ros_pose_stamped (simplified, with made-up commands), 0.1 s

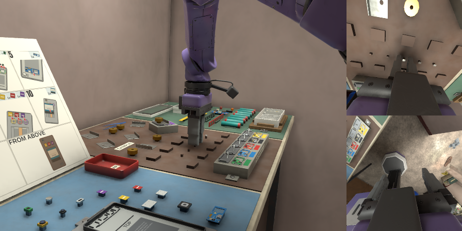R 338 -257 308, 0 0 -100, 0 -100 0, 94. L 564 122 20, 0 0 -100, 56 -83 0, 19. Base. Camera -70 591 252, 83 -52 -21, -52 -85 3
right_pose: {position: {x: 0.3378, y: -0.2571, z: 0.3077}, orientation: {x: -1.000, y: -0.001, z: -0.001, w: 0.000}}
right_gripper: {position: 0.0940}
left_pose: {position: {x: 0.5644, y: 0.1225, z: 0.0204}, orientation: {x: 0.956, y: 0.292, z: -0.001, w: 0.001}}
left_gripper: {position: 0.0186}
base: {forward: 0.0000, left: 0.0000, turn_left: 0.000}

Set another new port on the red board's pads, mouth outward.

left_pose: {position: {x: 0.5644, y: 0.1224, z: 0.0200}, orientation: {x: 0.957, y: 0.292, z: -0.001, w: 0.001}}
